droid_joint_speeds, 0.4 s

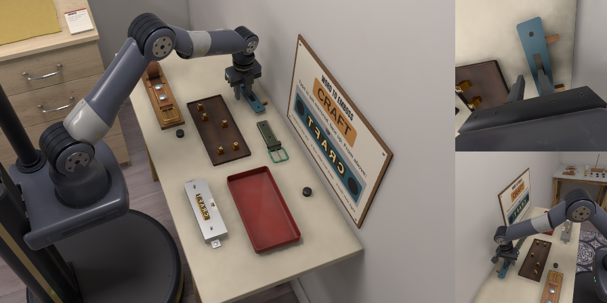R joints -12 58 54 0 68 101, 644 123 28, 0 0 -100, 100 2 0, 30. Torso joints 414. Base. Camera 116 -862 1117, 27 56 -78, 90 -44 0

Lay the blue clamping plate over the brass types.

[0.01, 0.03, -0.25, 0.00, 0.22, -0.01, 0.51, 0.000, 0.000, 0.000, 0.000]
